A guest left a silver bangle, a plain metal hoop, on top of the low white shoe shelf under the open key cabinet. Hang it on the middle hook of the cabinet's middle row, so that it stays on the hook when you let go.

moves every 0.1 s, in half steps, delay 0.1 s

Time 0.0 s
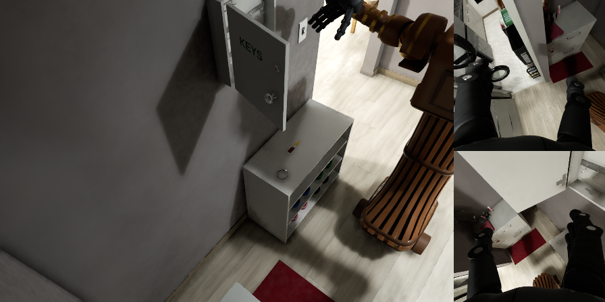C551 R564662505431560459469527591126t500425645i523574647m500574647r477574647e594683593 L758647327444565449460533586126t500576645i523426647m500426647r477426647e816678400

hold
R502504501e500504500 L500504500e500504500
R500514500e500514500 L500514500e500514500
R500528500e500528500 L500528500e500528500
R500540500e477558480 L500540500e498546493
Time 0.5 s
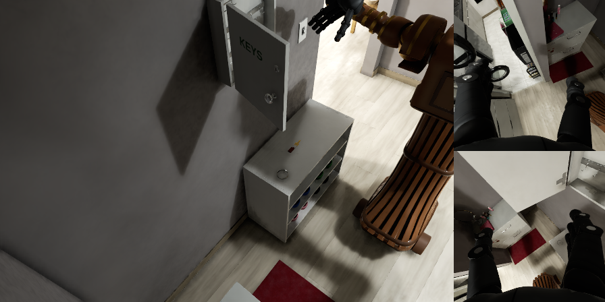C551 R564665505431560459469527591126t500425645i523574647m500574647r477574647e594687593 L758650327444565449460533586126t500576645i523426647m500426647r477426647e816682400

R500550500e437588443 L500550500e489570474
R497554500e448580449 L498552499e486576469
R496548499e488552489 L497546498e496550492
R499544502e503540502 L502544501e502538504
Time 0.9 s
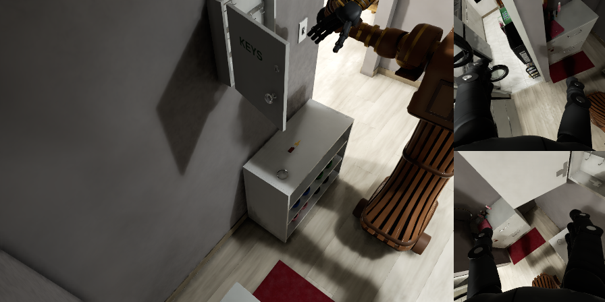C551 R564676504431560460470526592126t500425645i523574647m500574647r477574647e586703585 L757661326444565449460533586126t500576645i523426647m500426647r477426647e814696396

R504544508e500544500 L507542508e500542500
R504544508e498544499 L505542506e498544499
R500546503e498544499 L500544500e498546496
R497546498e502542501 L496544495e502542501
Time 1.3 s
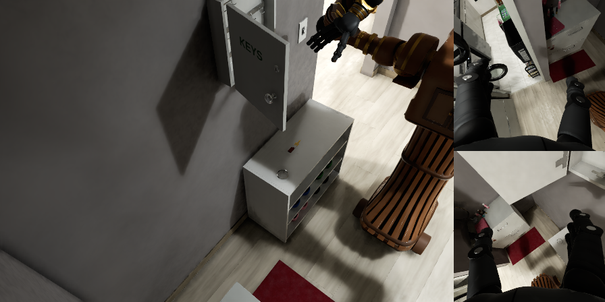C551 R565685506431560460470527592126t500425645i523574647m500574647r477574647e585710585 L758670328444565449460533585126t500576645i523426647m500426647r477426647e814704396

R497544498e505540504 L497544498e504536505
R499538502e530520530 L502536501e510520523
R502524504e565486561 L502522504e513500532
R505508506e546482539 L505508506e507496518
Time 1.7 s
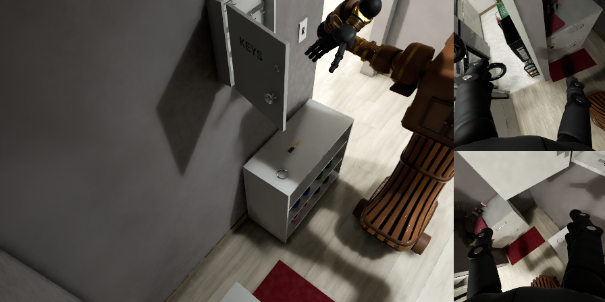C551 R564694505431560460470527591126t500425645i523574647m500574647r477574647e593716592 L757679327444566449460533586126t500576645i523426647m500426647r477426647e816710400

Re511496508
hold
hold
hold
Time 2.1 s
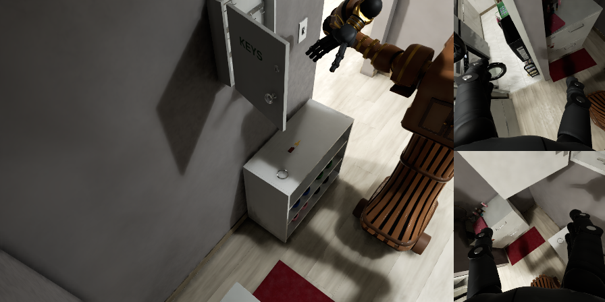C551 R565694505431560459469527591126t500425645i523574647m500574647r477574647e594716593 L758679327444565449460533586126t500576645i523426647m500426647r477426647e816711400

R498506496500500497500t500503500i500497500m500497500r500497500
R493516490499502494500t500511500i500489500m500489500r500489500
R484530475497504490500t500512500i500488500m500488500r500488500
R476546459495504486500t500510499i500489499m500489499r500489499
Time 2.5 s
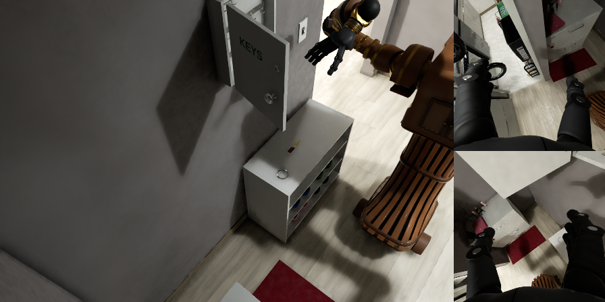C551 R563697503432562460471528592118t500431646i523567647m500567647r477567647e594715593 L758679328444565449460533586126t500576645i523426647m500426647r477426647e816711400

R468564446494506481500t500507499i500490499m500490499r500490499
R463578442495508476500t500506500i500489500m500489500r500489500
R467584448494508475500t500506500i500489500m500489500r500489500e464542461
R473586452492510477500t500507500i500494500m500494500r500494500e465546464
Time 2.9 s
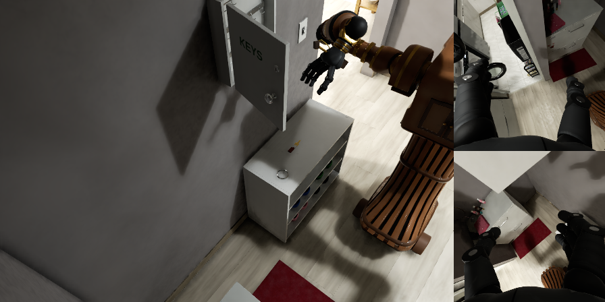C551 R555715490442571460482537591093t500441645i523552647m500552647r477552647e584723584 L757679327444565449460533586126t500576645i523426647m500426647r477426647e816711400

R473592452492510477500t500508500i500495500m500495500r500495500e483522482
R474596455494512478500t500509499e493514492
R476596459493512480500t500504500i500495500m500495500r500495500
R478598463493514480500t500500499i500499500m500499500r500499500e484564475
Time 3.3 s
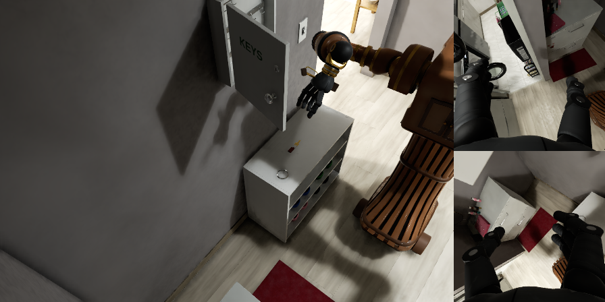C551 R549736480451578460497544590080t500449645i523547647m500547647r477547647e581729580 L758679327444565449460533586126t500576645i523426647m500426647r477426647e816711400

R477600470493516480500t500501500i500499500m500499500r500499500e484578471
R475602476494518481500t500512500i500495500m500495500r500495500e492578477
R476602485495518484500t500503500i500501500m500501500r500501500e500568483 Le500498503
R478604489495520486500e506564489
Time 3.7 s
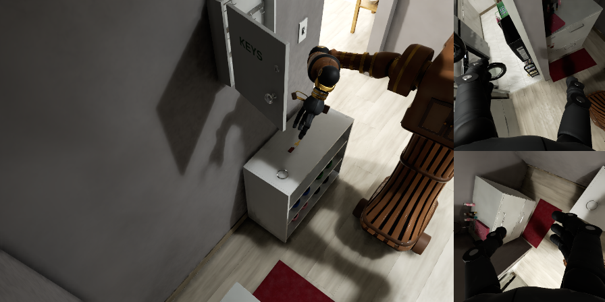C551 R544759475458583462515547587072t500454645i523544647m500544647r477544647e579745575 L757679327444565449460533586126t500576645i523426647m500426647r477426647e816711400

R480604500498524489500e511560496
R480602510500524490500e518554496
R478602519502526491500
R481602528503528492500
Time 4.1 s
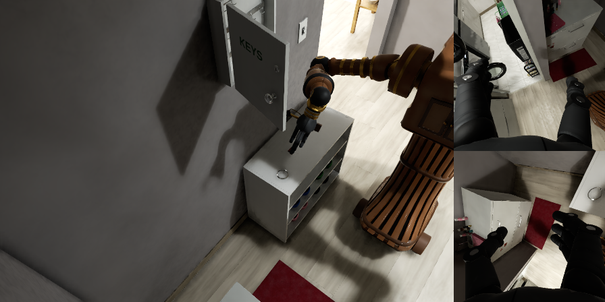C551 R540779476459585468532547582077t500452645i523546647m500546647r477546647e581755574 L758679327444565449460533586126t500576645i523426647m500426647r477426647e816711400

R485598536505528494500
R489596542505528496500
R491596546505528496500
R494596545502528494500
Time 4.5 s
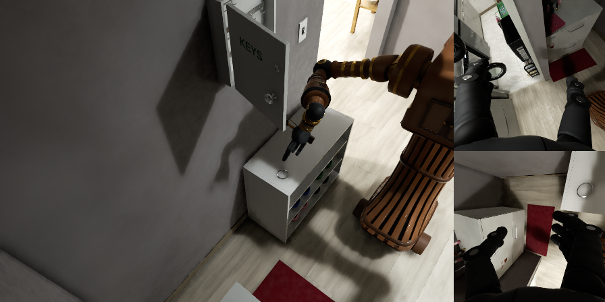C551 R536804486457588481554542573077t500451645i523546647m500546647r477546647e588764577 L758679327444565449460533586126t500576645i523426647m500426647r477426647e816711400

R495596546502528491500
R495596546502528491500
R495598544500528490500
R494598541497528488500
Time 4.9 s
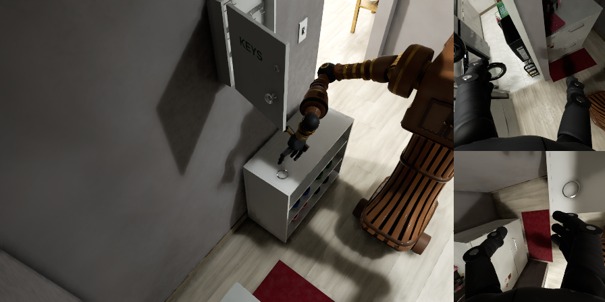C551 R535824495459591490569538562077t500451645i523546647m500546647r477546647e592770579 L758679327444565449460533586126t500576645i523426647m500426647r477426647e816711400

R496598542496528485500
R496598542498528483500
R497598540498528483500
R499596542499528482500
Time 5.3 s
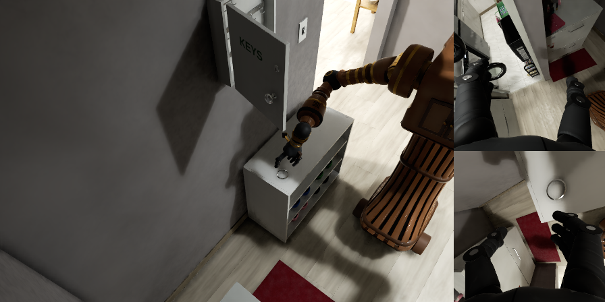C551 R535849505471595495586529542077t500451645i523546647m500546647r477546647e601783577 L758679327444565449460533586126t500576645i523426647m500426647r477426647e816711400

R499594544500528477500
R501590546500528477500
R502582544500528477500
R505572544500526477500
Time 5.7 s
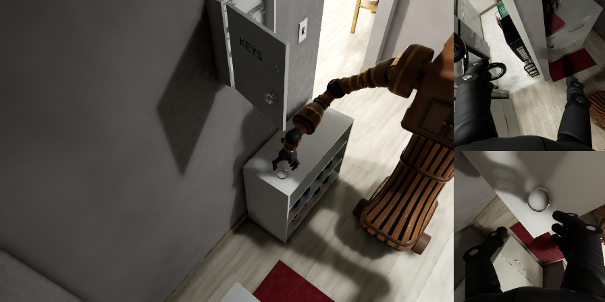C551 R535867514485599499596515524077t500451645i523546647m500546647r477546647e604790573 L758679327444565449460533586126t500576645i523426647m500426647r477426647e816711400

R506556539500522480500
R507544530500518483500
R504528521501514488500
R503516512500508493500
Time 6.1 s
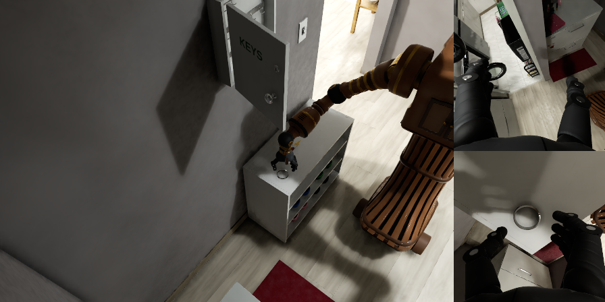C551 R537879522500600500600500508077t500451645i523546647m500546647r477546647e605794567 L758679327444565449460533586126t500576645i523426647m500426647r477426647e816711400

R502506504
R502502501
hold
hold
hold
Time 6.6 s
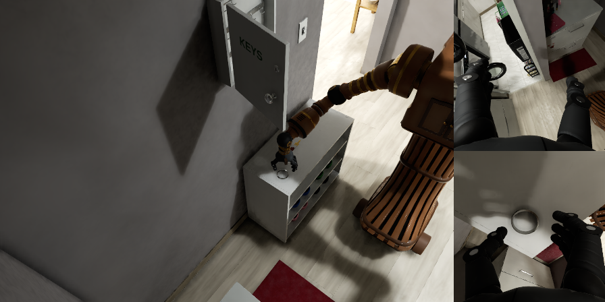C551 R537880523502600500600498506077t500451645i523546647m500546647r477546647e605794566 L758679327444565449460533586126t500576645i523426647m500426647r477426647e816711400

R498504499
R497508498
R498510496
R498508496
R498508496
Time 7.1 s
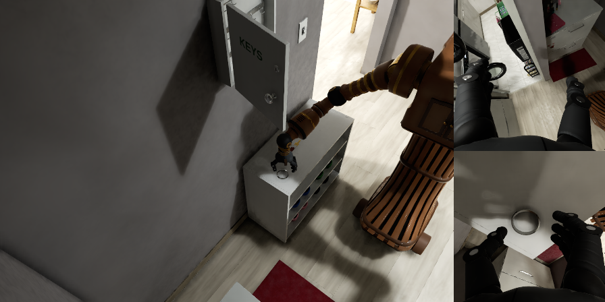C551 R537882522502600500600498506077t500451645i523546647m500546647r477546647e605795564 L758679327444565449460533586126t500576645i523426647m500426647r477426647e816711400

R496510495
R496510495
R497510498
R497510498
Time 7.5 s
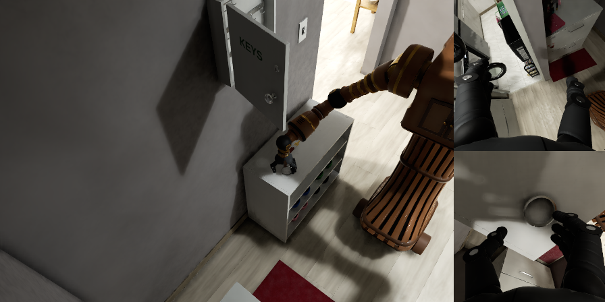C551 R536884521502600500600498506077t500451645i523546647m500546647r477546647e605797562 L758679327444565449460533586126t500576645i523426647m500426647r477426647e816711400

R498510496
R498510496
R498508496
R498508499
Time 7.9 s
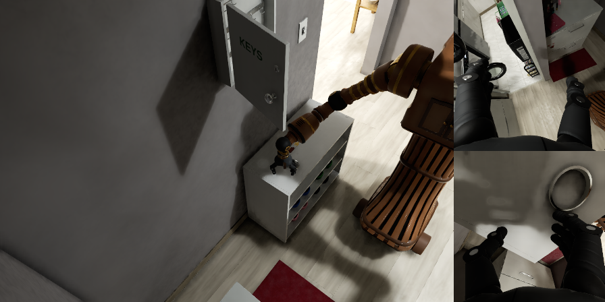C551 R535887520502600500600498506077t500451645i523546647m500546647r477546647e605798559 L758679327444565449460533586126t500576645i523426647m500426647r477426647e816711400

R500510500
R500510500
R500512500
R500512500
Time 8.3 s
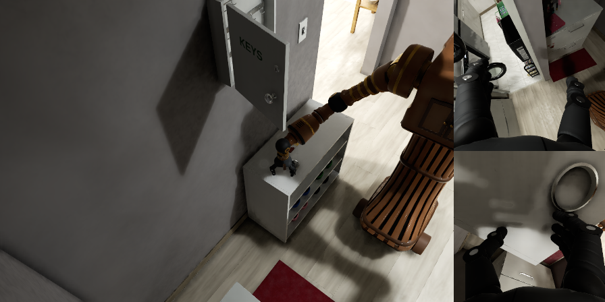C551 R535889520502600500600498506077t500451645i523546647m500546647r477546647e605799557 L758679327444565449460533586126t500576645i523426647m500426647r477426647e816711400

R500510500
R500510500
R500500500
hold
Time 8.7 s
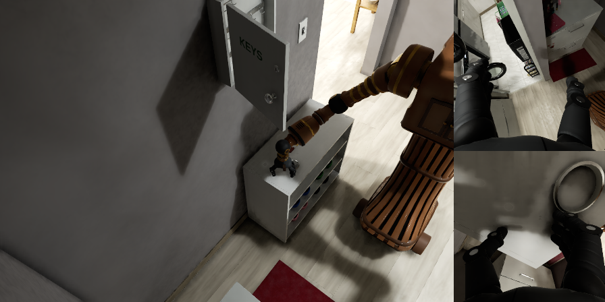C551 R535891520501600500600499506077t500452645i523546647m500546647r477546647e605799556 L758679327444565449460533586126t500576645i523426647m500426647r477426647e816711400

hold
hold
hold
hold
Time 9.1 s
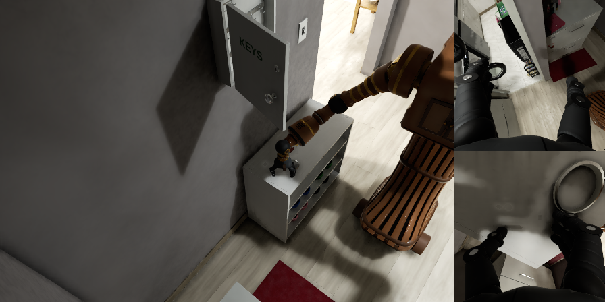C551 R535891520502600500600498506077t500451645i523546647m500546647r477546647e605799556 L757679327444565449460533586126t500576645i523426647m500426647r477426647e816711400

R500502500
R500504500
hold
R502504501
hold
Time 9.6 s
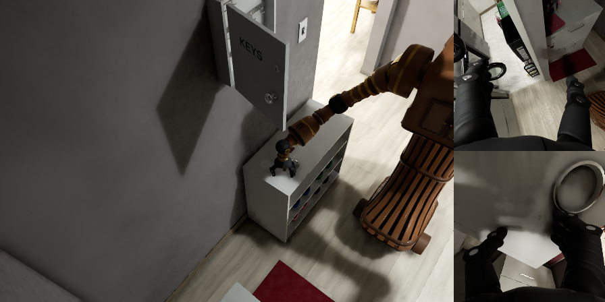C551 R535891520501600500600499506077t500451645i523546647m500546647r477546647e605800556 L758679327444565449460533586126t500576645i523426647m500426647r477426647e816711400

hold
R502494501
R503484502
R510472513
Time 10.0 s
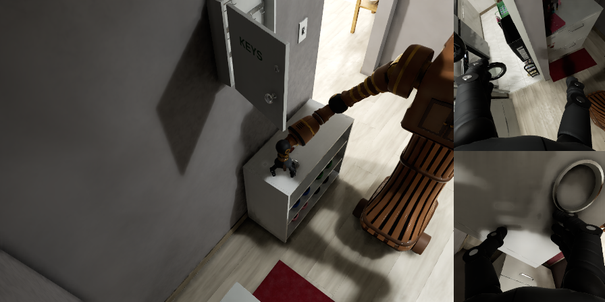C551 R535889520502600500600498506078t500451645i523547646m500547646r477547646e605799557 L758679327444565449460533586126t500576645i523426647m500426647r477426647e816711400

R527468528
R546478542
R557494550
R556504549500502497500
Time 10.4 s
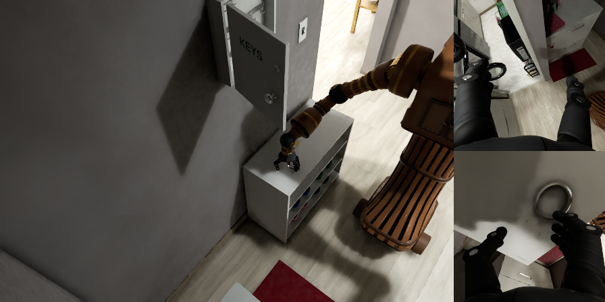C551 R543885527502600500600498506078t500451645i523547646m500547646r477547646e607795568 L757679327444565449460533586126t500576645i523426647m500426647r477426647e816710401

R548508543
R532510527 L500500500
R516512512
R506508505
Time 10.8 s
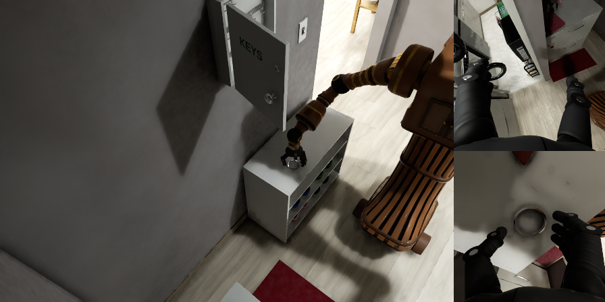C551 R552887534503600500600497505078t500451645i523547646m500547646r477547646e612789580 L758679327444565449460533586126t500576645i523426647m500426647r477426647e816711400

hold
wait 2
R499502502
R500504503
R502506501
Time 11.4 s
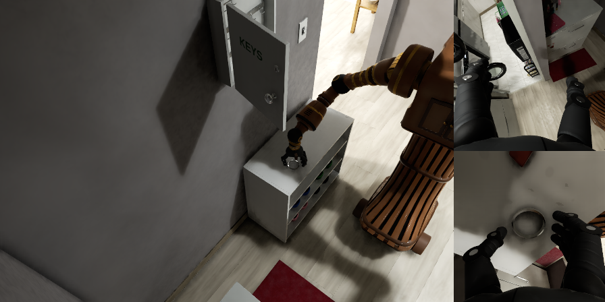C551 R552888535503600500600497505078t500451645i523547647m500547646r477547646e612790580 L758679327444565449460533586126t500576645i523426647m500426647r477426647e816711400

R502506501
R502506501
R502508501
R501510498
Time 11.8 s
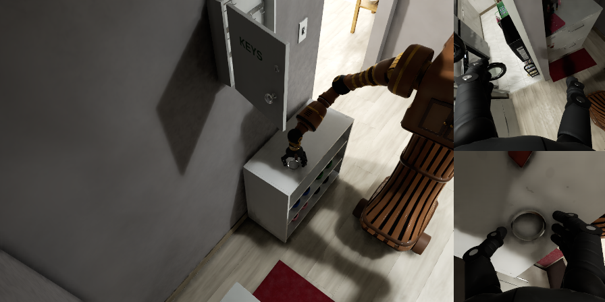C551 R552889535503600500600497505078t500451645i523547646m500547646r477547646e613791579 L758679327444565449460533586126t500576645i523426647m500426647r477426647e816711400

R501512498
R500512500
R500500500
R502498501
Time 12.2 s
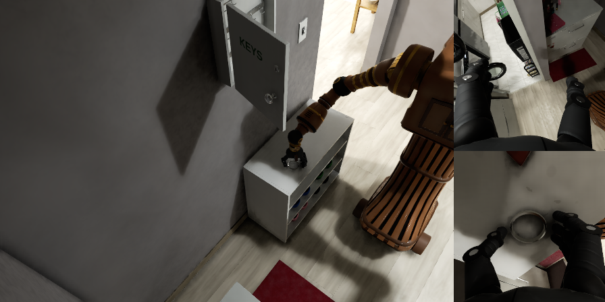C551 R552891535502600500600498505077t500452645i523547646m500547646r477547646e613792578 L758679327444565449460533586126t500576645i523426647m500426647r477426647e816711400

R499500502
hold
R500500503
R500500500t500501500
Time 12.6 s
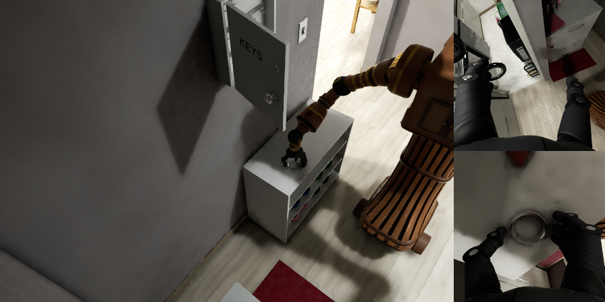C551 R553891536502600500600498505078t500451645i523547646m500547646r477547646e613792578 L758679328444565449460533586126t500576645i523426647m500426647r477426647e816711400

R500500497
R500502497
R498504499
R500504500
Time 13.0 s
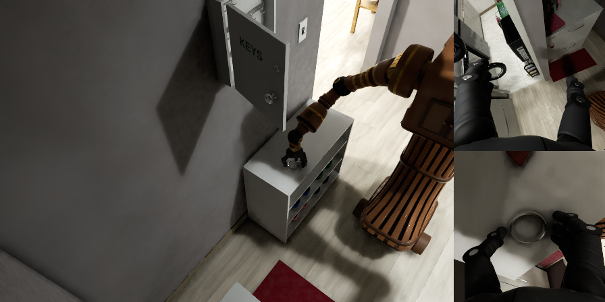C551 R552891535503600500600497505077t500451645i523547646m500547646r477547646e613792578 L758679327444565449460533586126t500576645i523426647m500426647r477426647e816711400

R503504502t500500501
hold
hold
R499504502t500505500i500496500m500496500r500496500
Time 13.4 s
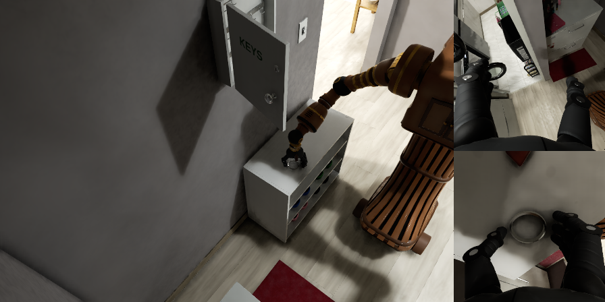C551 R553891535502600500600498505077t500451645i523547647m500547646r477547646e613792578 L758679327444565449460533586126t500576645i523426647m500426647r477426647e816711400

Rt500512500i500488500m500488500r500488500
Ri500488500m500488500r500488500
Rt500511500i500488500m500488500r500488500
Rt500512500i500488500m500488500r500488500
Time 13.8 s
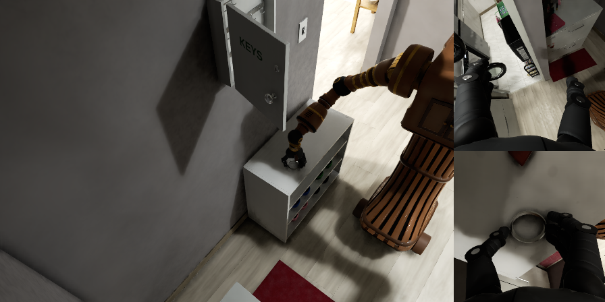C551 R552890535502600500600498505061t500457645i523535647m500536647r477535647e613792578 L758679327444565449460533586126t500576645i523426647m500426647r477426647e816711400

Rt500501500i500501500m500499500r500501500
Rt500504500i500502500m500499500r500502500
Rt500508499i500502499m500498499r500502499
Rt500509499i500499499m500496499r500499499
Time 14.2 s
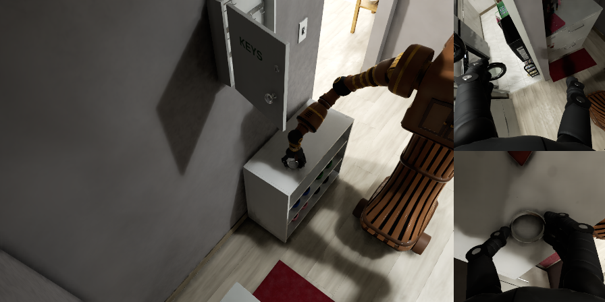C551 R552891535502600500600498505060t500459645i523532646m500536647r477532646e613792578 L758679327444565449460533586126t500576645i523426647m500426647r477426647e816711400

Rt500511499i500496500m500494499r500496500
Ri500497500m500493499r500497500
Ri500497500m500492499r500497500
Rt500510499i500497500m500491499r500498500
R503504502501500498500
R502494501503498500500
R497482500506496502500r500499500
R490458497512496507500
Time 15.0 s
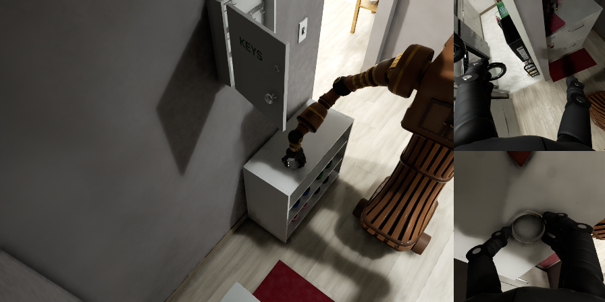C551 R552890535502600501600498506058t500460645i523531646m500536647r477529646e613792578 L758679327444565449460533586126t500576645i523426647m500426647r477426647e816711400

R488436496519494512500
R485414494522494517500
R479400492523494522500
R476396492522494524500
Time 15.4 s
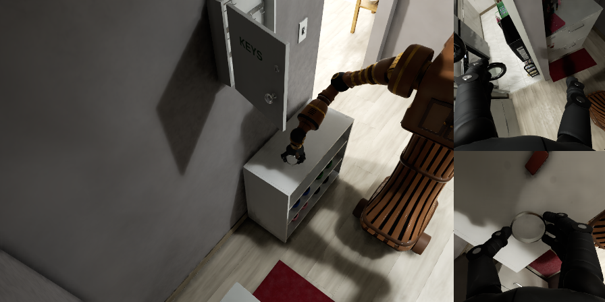C551 R549874534490598516599508511058t500460645i523531647m500536647r477529646e609783583 L758679327444565449460533586126t500576645i523426647m500426647r477426647e816711400

R477394490521496526500
R477394490519498524500
R474396491516498522500
R472396491514498521500
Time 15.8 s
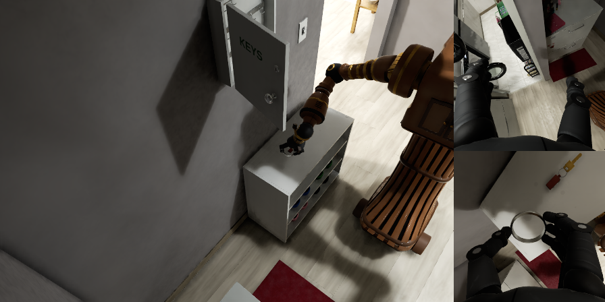C551 R543850533472591530596524516058t500460645i523531647m500536647r477529646e601772586 L758679327444565449460533586126t500576645i523426647m500426647r477426647e816711400

R472396491514498521500
R472396491514498518500
R472396494514500515500
R472396494514500515500
